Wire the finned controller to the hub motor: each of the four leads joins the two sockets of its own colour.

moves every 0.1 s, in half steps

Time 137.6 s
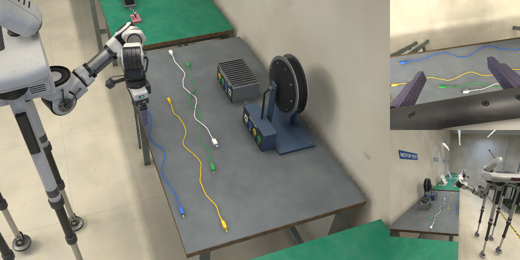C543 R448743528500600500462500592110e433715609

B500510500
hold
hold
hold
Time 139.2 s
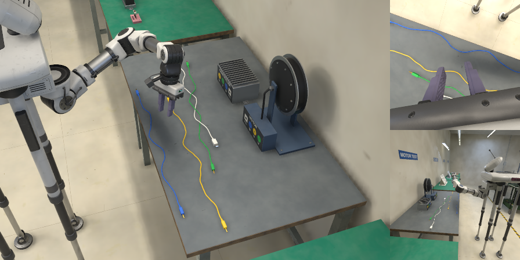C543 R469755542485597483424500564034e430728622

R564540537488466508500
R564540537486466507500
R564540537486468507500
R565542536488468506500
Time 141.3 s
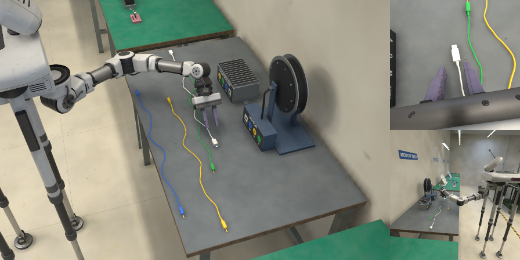C543 R514793564520577439405499468031e421763635

R505514475
R508526462
R511536459
R509538464
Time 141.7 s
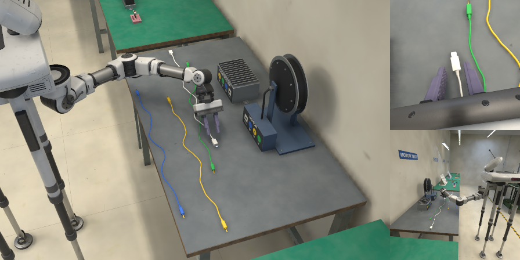C543 R516799557520577439405499468031e424765632

R507536478
R504526487501500497500
R501518493
R501508497500500500500
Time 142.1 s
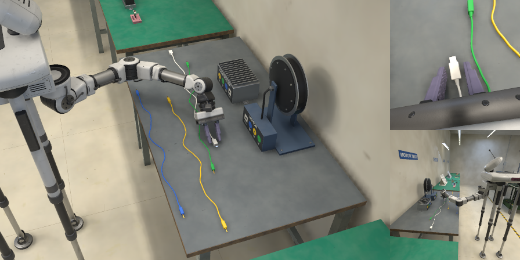C543 R517805553521577439405500468031e425768630

hold
R500500500
R501500502500500500469
hold
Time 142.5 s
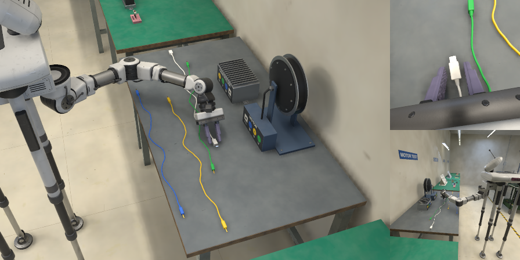C543 R517805553520577439405500468031e425768630

R500500500
hold
hold
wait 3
R500496500500498500500
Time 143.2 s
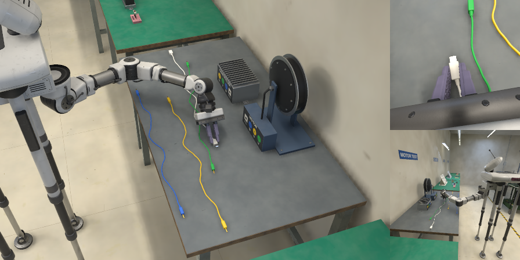C543 R517805553520577439405500468015e425768630

R501490502500492500500
R503484501500482500500
R504478503500472500500e485468519
R506472504500464500500e483462520
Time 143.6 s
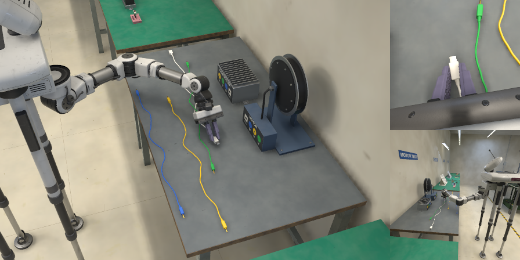C543 R518801554530577443412500453015e424765633

R508466507500462500500
R508462512500462500500
R509458518500462500500
R514456527500460500500
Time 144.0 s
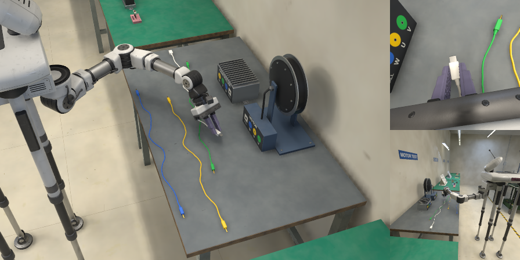C543 R519794556543577453426500433015e421755636

R519458533500460500500
R523470542500462500500
R527480549499462498500
R532492549499460498500
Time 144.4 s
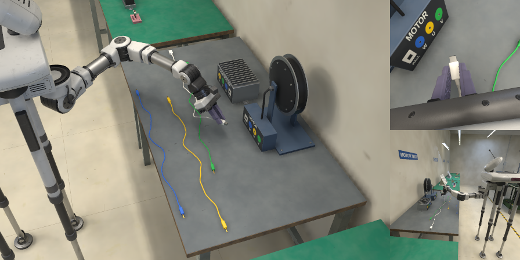C543 R525787566557576469452500412015e419746637

R533502544500460500500
R534512536500462500500
R531516531500462500500
R528520524500460500500
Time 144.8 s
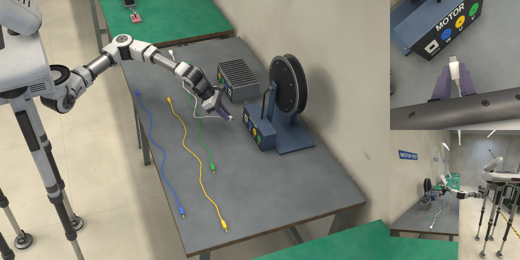C543 R531789573563576484476500403015e421743634

R525520519500460500500
R522520516502460499500
R516518514502460499500
R511514512500462500500
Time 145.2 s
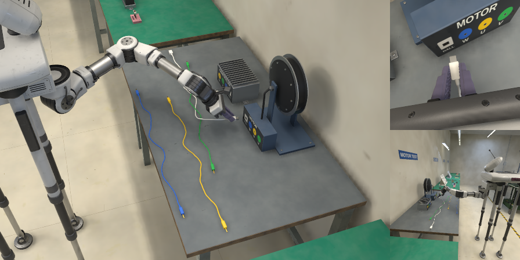C543 R536793577565576504506500400015e427742629

R507512510500464500500
R505510506500470500500
R504506503500478500500
R502504504500488500500
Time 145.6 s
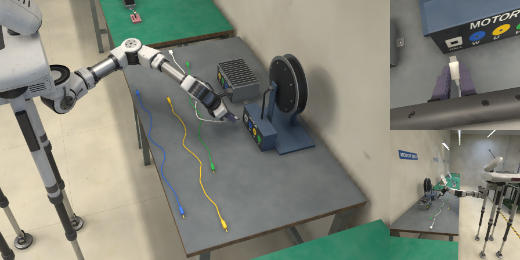C543 R537795579562576518528500404015e431742625

hold
R500500500
hold
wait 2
R508500498
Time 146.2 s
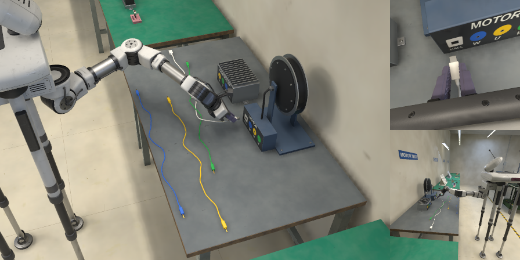C543 R538795579562576519529500404015e432742624

R518502495500498500500
R520502495502496499500
R518500495
R519498502
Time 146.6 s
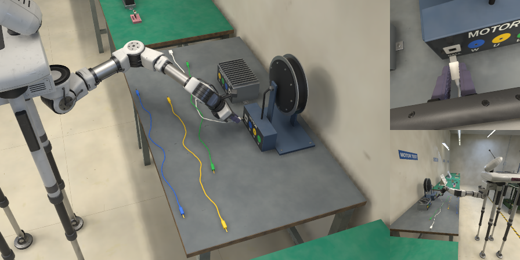C543 R542795578562576521531501405015e435743621

R517500503
R515502503
R513500503
R511500504
